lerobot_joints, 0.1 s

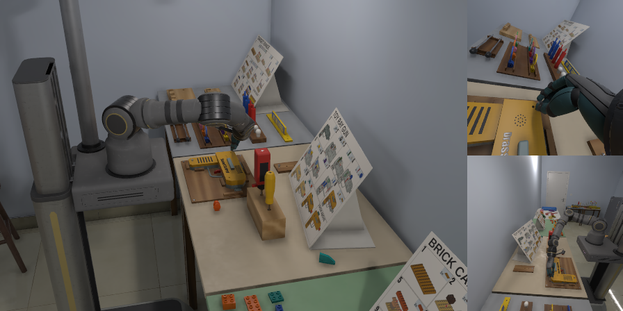R joints 28 78 60 101 -41 16 -20, 433 286 68, -26 27 -93, 52 85 10, 2, tips 13 33 104, 20 48 105, 5 46 104. Torso joints 582. Base. Camera 91 -1343 901, 18 87 -46, 98 -21 -1
{"j1.pos": 28.2, "j2.pos": 77.6, "j3.pos": 60.2, "j4.pos": 100.9, "j5.pos": -41.4, "j6.pos": 16.3, "j7.pos": -20.0, "grip.pos": 2, "thumb_x.pos": 12.7, "thumb_y.pos": 32.7, "thumb_z.pos": 104.4, "index_x.pos": 19.6, "index_y.pos": 48.5, "index_z.pos": 105.1, "middle_x.pos": 5.4, "middle_y.pos": 45.8, "middle_z.pos": 104.5, "t1.pos": 582.4, "forward.pos": 0.0, "left.pos": 0.0, "turn_left.pos": 0.0}

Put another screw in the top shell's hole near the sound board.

{"j1.pos": 29.5, "j2.pos": 78.7, "j3.pos": 59.7, "j4.pos": 102.9, "j5.pos": -42.2, "j6.pos": 13.1, "j7.pos": -20.9, "grip.pos": 0, "thumb_x.pos": 12.7, "thumb_y.pos": 35.3, "thumb_z.pos": 103.1, "index_x.pos": 19.5, "index_y.pos": 46.5, "index_z.pos": 104.3, "middle_x.pos": 5.4, "middle_y.pos": 45.7, "middle_z.pos": 104.7, "t1.pos": 582.4, "forward.pos": 0.0, "left.pos": 0.2, "turn_left.pos": 0.0}
